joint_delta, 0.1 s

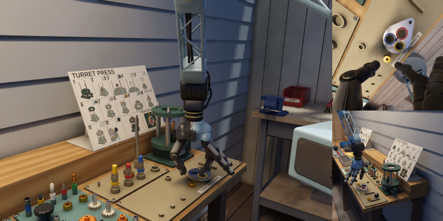R joints -36 56 -34 113 59 32 84, 643 86 65, -1 -2 -100, -56 -83 2, 39, tips 0 -33 176, 30 123 159, 0 29 178, -30 122 159. Torso joints 696. Camera -99 604 488, 85 -47 -24, -48 -88 2

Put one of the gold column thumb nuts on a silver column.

R504504505499505495497499t500501500i500502498m500500500r500502498
